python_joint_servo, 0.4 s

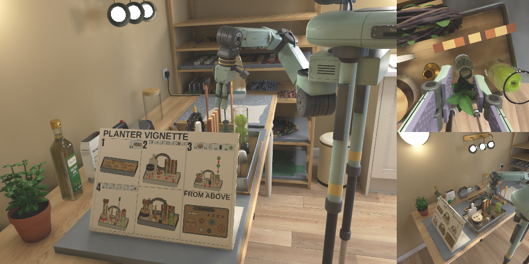R joints 52 115 -58 128 -60 98 -100, 539 114 257, 16 -2 -99, 8 -100 4, 26. Torso joints 617. Base. Camera -116 1152 625, 56 -74 -37, -81 -58 -7
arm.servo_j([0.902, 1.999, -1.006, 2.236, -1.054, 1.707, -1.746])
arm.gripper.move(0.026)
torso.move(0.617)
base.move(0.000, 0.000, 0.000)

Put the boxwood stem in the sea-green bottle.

arm.servo_j([0.899, 1.991, -1.026, 2.251, -1.071, 1.692, -1.739])
arm.gripper.move(0.013)
